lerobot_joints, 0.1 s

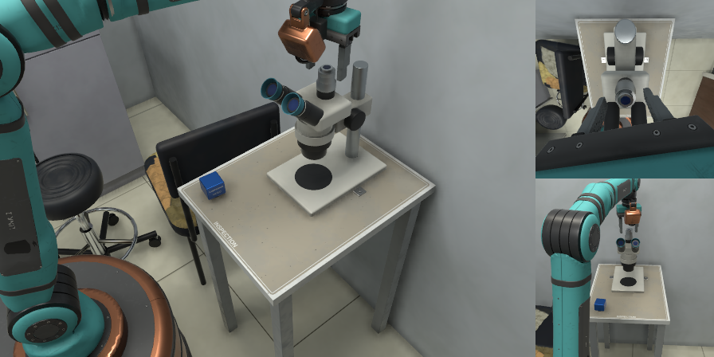R joints -15 9 83 0 88 154, 724 178 302, 0 0 -100, 65 -76 0, 64. Camera 516 -572 777, 7 70 -71, 99 -16 -5
{"j1.pos": -15.0, "j2.pos": 8.6, "j3.pos": 83.3, "j4.pos": 0.1, "j5.pos": 87.8, "j6.pos": 154.3, "grip.pos": 58}

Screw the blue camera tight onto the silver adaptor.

{"j1.pos": -15.8, "j2.pos": 5.0, "j3.pos": 84.1, "j4.pos": -0.2, "j5.pos": 88.1, "j6.pos": 144.1, "grip.pos": 58}
